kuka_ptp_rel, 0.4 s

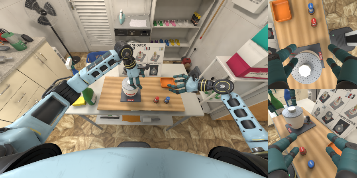R joints -11 50 8 118 -92 58 -134, 471 -235 256, 50 67 -54, 80 -60 0, 66, tips 19 -41 131, 19 41 131, -19 41 131, -19 -41 131. L joints 59 16 -58 90 -111 92 -131, 478 -28 261, -1 -35 -94, -97 21 -7, 69, tips 19 42 131, 19 -43 131, -19 -43 131, -19 43 131. Torso joints 845. Base. Head 1 56. Camera 125 -1 703, 56 1 -83, 2 -100 0

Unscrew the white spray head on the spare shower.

R: PTP_REL {A1 -0.08, A2 0.00, A3 0.06, A4 0.08, A5 -0.02, A6 -0.01, A7 0.03}
R: GRIP(66.6)
L: PTP_REL {A1 7.53, A2 -1.81, A3 -5.83, A4 -8.90, A5 -1.94, A6 7.17, A7 -9.07}
L: GRIP(55.2)
L: SET_thumb({thumb_x 0.0, thumb_y -7.0, thumb_z 0.0})
L: SET_index({index_x 0.0, index_y 4.8, index_z 0.0})
L: SET_middle({middle_x 0.0, middle_y 4.7, middle_z 0.0})
L: SET_ring({ring_x 0.0, ring_y -5.2, ring_z 0.0})
